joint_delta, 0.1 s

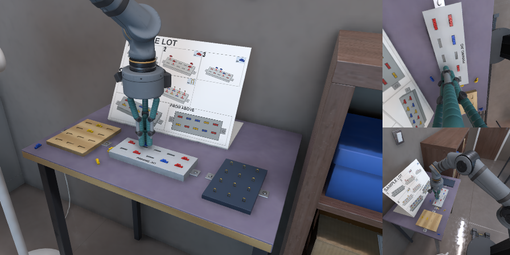R joints 2 20 61 68 -16 59 21, 652 -188 42, 0 0 -100, -86 -50 0, 8. Torso joints 772. Base. Camera 88 -580 441, 81 37 -46, 43 -90 4

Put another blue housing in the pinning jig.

R499501504500502495502498 B500500500
